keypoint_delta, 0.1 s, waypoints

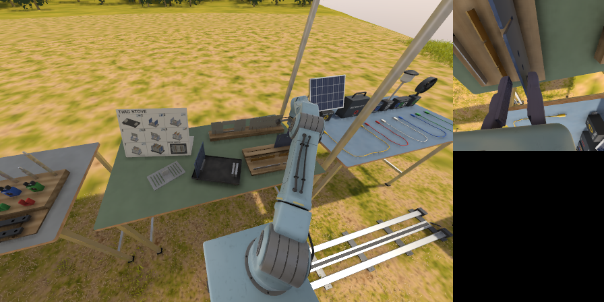R 396 607 741, 1 100 0, -22 0 98, 23. Base. Camera 743, 0 72 69, 100 0 0

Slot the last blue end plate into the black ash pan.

R502508497500499499499500499
